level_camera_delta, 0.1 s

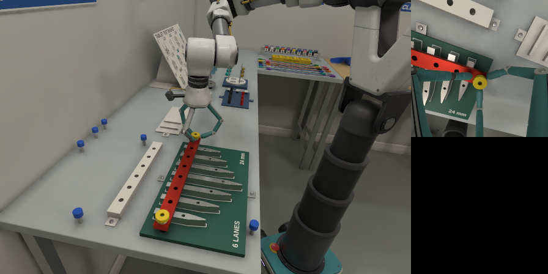R -6 445 657, 0 100 0, 35 0 94, 34, tips 0 -24 168, 21 12 167, -20 12 167. Base. Camera 473, 4 54 84, 100 -7 0

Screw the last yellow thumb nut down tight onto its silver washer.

R499499499500512500491t500505500i496498500m504497500 B500500500
